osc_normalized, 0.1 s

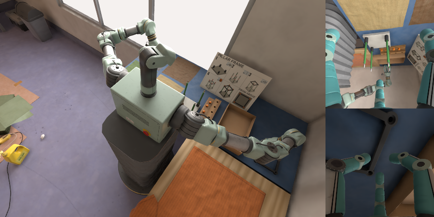R 398 -661 852, -3 13 -99, 14 98 12, 40, tips 0 -28 146, 24 14 146, -25 14 147. L 453 229 1051, -10 -54 -84, 93 26 -27, 142, tips 0 82 147, 71 -41 147, -71 -41 147. Base. Camera -314 -267 1875, 47 26 -85, 58 -81 7

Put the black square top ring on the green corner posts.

[0.012, 0.000, 0.004, -0.003, -0.010, 0.104, 0.43, 0.000, 0.000, 0.000, 0.000, 0.000, 0.000, 0.000, 0.000, 0.000, 0.000, 0.000, 0.000, 0.000, 0.000, 0.000, -1.00, 0.000, 0.000, 0.000, 0.000, 0.000, 0.000, 0.000, 0.000, 0.000, 0.000, 0.000, 0.000]
